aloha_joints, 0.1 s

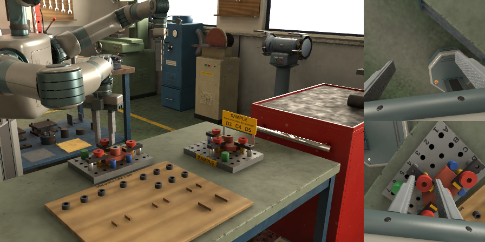R joints 95 48 -92 141 -87 88 -163, 397 -199 82, 0 0 -100, 97 -24 0, 41. L joints 118 46 -97 105 -68 98 -121, 556 260 272, 0 0 -100, 0 -100 0, 128. Torso joints 670. Base. Camera 684 -1390 540, -2 95 -31, 100 2 1
[2.068, 0.809, -1.698, 1.825, -1.181, 1.712, -2.119, 1.00, 1.660, 0.844, -1.612, 2.469, -1.517, 1.536, -2.846, 0.32, 0.670, 0.000, 0.000, 0.000]

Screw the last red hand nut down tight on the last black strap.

[2.069, 0.808, -1.697, 1.824, -1.181, 1.712, -2.119, 1.00, 1.660, 0.844, -1.611, 2.467, -1.515, 1.537, -2.908, 0.32, 0.669, 0.000, 0.000, 0.000]
